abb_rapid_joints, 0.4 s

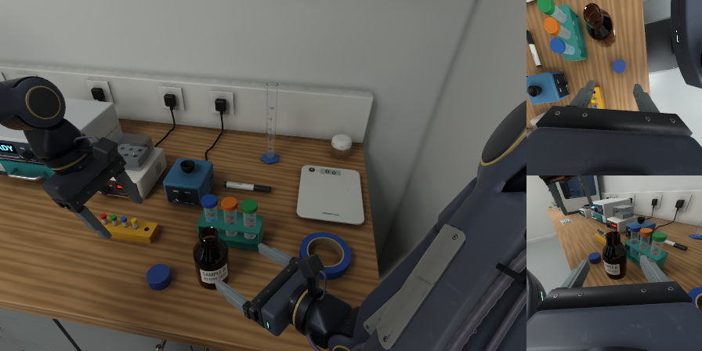R joints 14 33 -8 147 106 65 -10, 350 -70 120, 52 83 -21, 84 -54 0, 94. L joints 12 5 21 115 -7 57 87, 374 160 188, 7 -28 -96, -96 25 -14, 72. Torso joints 525. Camera 23 -154 599, 77 13 -62, 17 -99 1
T_ROB_R: MoveAbsJ [14.0,32.7,-7.5,146.9,105.5,64.9,-10.1], vmax, fine, tool0;
T_ROB_R: g_MoveTo 94.0;
T_ROB_L: MoveAbsJ [11.6,5.4,21.1,114.7,-7.3,57.0,86.6], vmax, fine, tool0;
T_ROB_L: g_MoveTo 72.0;
Set_torso [524.9];

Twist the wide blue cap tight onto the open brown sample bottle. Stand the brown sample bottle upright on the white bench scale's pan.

T_ROB_R: MoveAbsJ [13.3,38.4,-6.5,145.5,109.3,66.2,-14.6], vmax, fine, tool0;
T_ROB_L: MoveAbsJ [1.0,16.1,22.1,116.4,-25.5,56.0,103.8], vmax, fine, tool0;
